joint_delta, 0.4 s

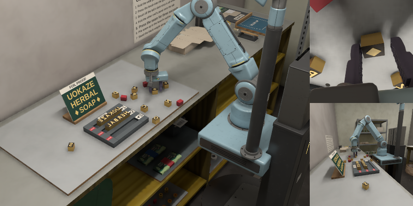R joints -2 34 21 113 -30 42 66, 500 139 36, -1 0 -100, -67 -74 0, 37. Torso joints 438. Camera -496 1366 1064, 51 -64 -57, -78 -62 0

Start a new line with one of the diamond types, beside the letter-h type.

R500500500500500500500464
